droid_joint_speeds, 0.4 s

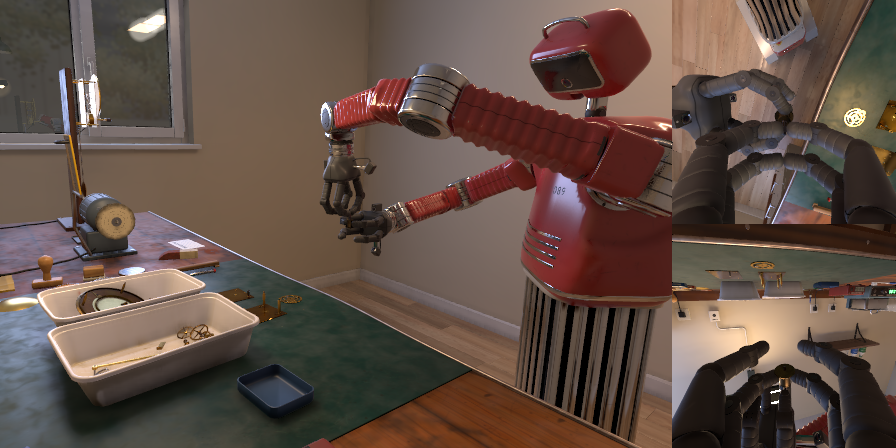R joints 48 61 -66 116 11 10 -37, 522 -94 141, 50 86 0, -86 50 0, 31, tips 18 -23 147, 18 23 146, -18 14 144, -18 -12 144. L joints 112 -3 -107 61 -59 81 121, 541 -98 176, -5 -9 -99, 48 87 -11, 2, tips 18 10 131, 18 -8 131, -18 -8 129, -18 7 130. Torso joints 452. Camera 440 992 375, 11 -97 -20, -99 -11 2

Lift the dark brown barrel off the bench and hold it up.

[0.00, 0.00, 0.00, 0.00, 0.00, 0.00, 0.00, 0.76, 0.000, 0.000, 0.000, 0.000, 0.000, 0.000, 0.000, 0.000, 0.000, 0.000, 0.000, 0.000, 0.03, 0.10, 0.05, -0.12, -0.02, 0.15, -0.42, 0.82, 0.000, 0.020, 0.001, 0.000, -0.034, -0.001, 0.000, -0.027, 0.003, 0.000, 0.027, 0.003, 0.000]
